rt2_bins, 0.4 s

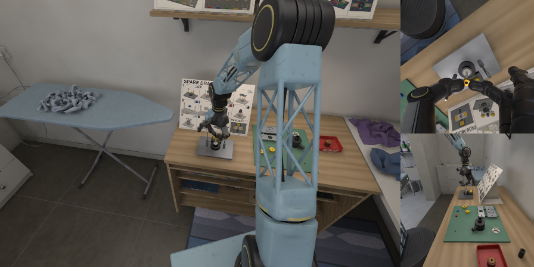R 687 -69 902, -1 0 -100, 86 51 -1, 7, tips 0 -18 158, 30 98 175, 0 13 160, -30 97 175. Camera 19 184 1639, 68 -17 -71, -24 -97 0

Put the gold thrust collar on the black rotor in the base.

0 128 128 123 128 128 128 255 128 128 128 128 128 128 128 128 128 128 128 128
